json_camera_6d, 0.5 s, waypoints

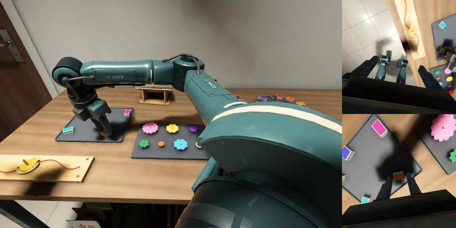R -232 44 531, 9 71 70, 86 30 -41, 38. L -352 39 235, 0 80 60, 59 -49 65, 110. Base. Head -54 37. Camera 397, 0 -80 -60
{"right": {"position": [-0.232, 0.044, 0.531], "rotation": [0.498, -0.643, 0.582, 0.862, 0.296, -0.411], "gripper": 0.038}, "left": {"position": [-0.352, 0.039, 0.235], "rotation": [-0.809, -0.354, 0.470, 0.588, -0.486, 0.646], "gripper": 0.110}, "base": [0.000, 0.000, 0.000], "head": [-0.941, 0.644]}

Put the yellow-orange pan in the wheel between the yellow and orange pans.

{"right": {"position": [-0.232, 0.057, 0.542], "rotation": [0.498, -0.643, 0.582, 0.863, 0.298, -0.409], "gripper": 0.038}, "left": {"position": [-0.352, 0.039, 0.235], "rotation": [-0.809, -0.354, 0.470, 0.588, -0.486, 0.646], "gripper": 0.110}, "base": [0.000, 0.000, 0.000], "head": [-0.941, 0.644]}
